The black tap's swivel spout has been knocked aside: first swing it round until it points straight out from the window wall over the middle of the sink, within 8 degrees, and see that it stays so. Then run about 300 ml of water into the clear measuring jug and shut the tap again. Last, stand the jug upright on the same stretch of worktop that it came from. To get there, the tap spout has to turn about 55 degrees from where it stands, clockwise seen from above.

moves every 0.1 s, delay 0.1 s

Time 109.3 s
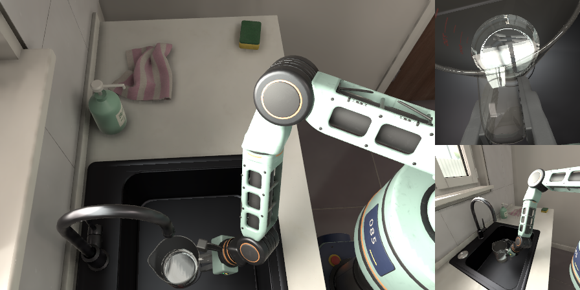C561 R491777308441581496493500600022e535647359

R504442511500503502500
R507433517500505502500
R510430525500507501500
R513429531500509501500
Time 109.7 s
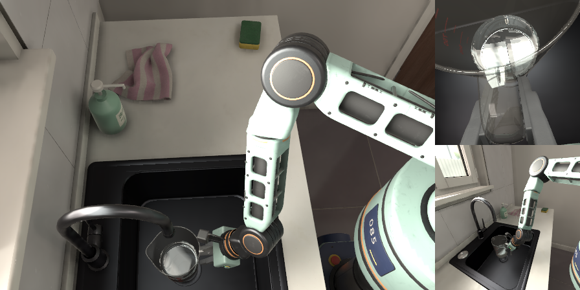C561 R492761310440580497495500600022e537632360

R515431536500510501500
R517432539500511501500
R520437545500514501500
R523442550500517501500
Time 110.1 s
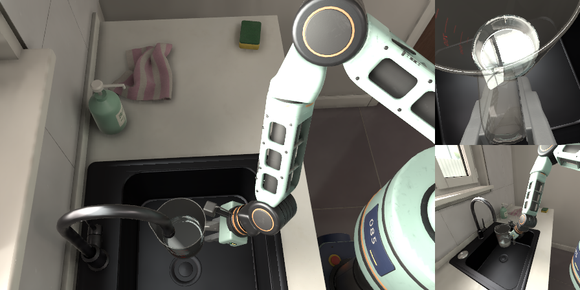C561 R496740321441580503505500600022e547610364

R527452556501520501500e543450507
R530463559501523501500e539459507
R532475560501525501500e534472510
R533485560500526501500e528483512
